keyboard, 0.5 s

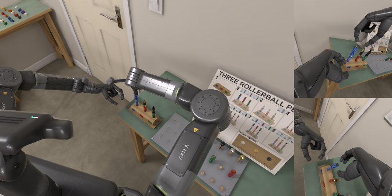R -86 700 592, 0 100 3, -6 -3 100, 29, tips 15 25 125, 24 68 125, 6 69 125, -10 41 61, -22 40 54. L -188 787 597, 62 57 -54, -66 1 -75, 29, tips 15 -25 125, 24 -69 126, 6 -69 126, -10 -40 66, -21 -39 59. Base. Camera 868, -4 79 61, 100 5 0

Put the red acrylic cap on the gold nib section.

R> d84 f8 s74 ring 0 0 1 little 0 -1 3 L> d1
